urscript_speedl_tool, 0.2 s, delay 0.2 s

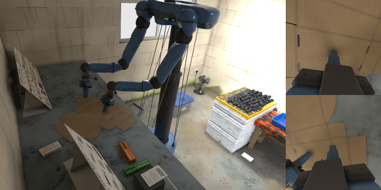R -387 807 1244, 0 96 -27, -78 17 60, 0. L -228 882 1175, -25 97 -3, -78 -18 60, 0. Base. Camera 1739, 4 52 85, 100 -8 0

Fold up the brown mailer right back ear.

speedl(in_tool([0.018, 0.074, 0.041, -0.19, 0.00, -0.04]), a=5) # right
rq_move(254) # right
speedl(in_tool([0.000, 0.000, 0.000, 0.00, 0.00, 0.00]), a=5) # left
rq_move(255) # left
set_base([0.000, 0.000, 0.00])
